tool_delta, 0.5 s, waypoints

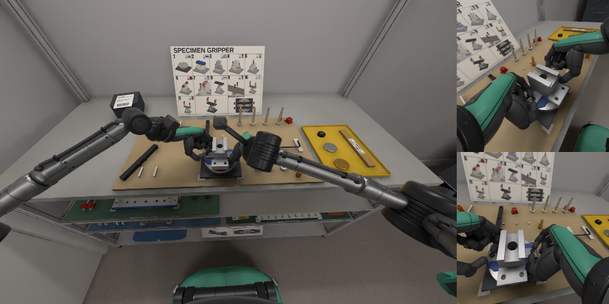R 19 383 331, -42 89 18, 41 0 91, 4, tips 18 33 107, 18 61 107, 7 43 71, -9 39 61, -22 39 55. L -70 382 326, 39 89 -23, -53 1 -85, 4, tips 18 -33 106, 18 -60 108, 6 -44 68, -10 -41 61, -22 -40 56. Base. Head -3 40. Camera 455, 1 75 67, 100 -1 0

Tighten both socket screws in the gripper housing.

R499499500537500429501t500501500i500500500m499500503r500500504l500500504 L500500502535500429501t500500500i499500500m500500500r500500500l500501500
